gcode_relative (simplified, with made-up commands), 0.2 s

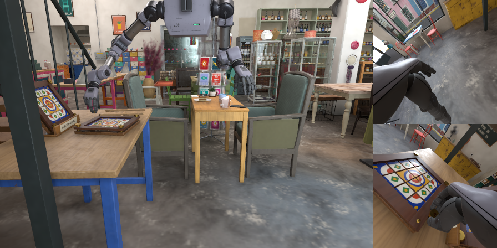R 293 -536 858, 0 -1 -100, 98 21 0, 18, tips 15 29 124, 22 61 125, 5 64 125, -12 42 57, -28 40 51. L 280 320 983, 0 0 -100, -86 -50 0, 96, tips 15 12 123, 26 -105 124, 5 -106 125, -16 -106 122, -40 -102 103. Base. Camera 1601 232 1162, -95 -15 -27, -16 99 -1

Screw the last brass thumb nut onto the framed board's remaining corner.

T1 G91 G1 X-6.1 Y-0.5 Z-0.5 A0.0 B0.1 C13.7 S3.6
T1 M100 (ring) -0.1 1.2 -1.1
T1 M100 (little) -0.3 1.2 -0.3
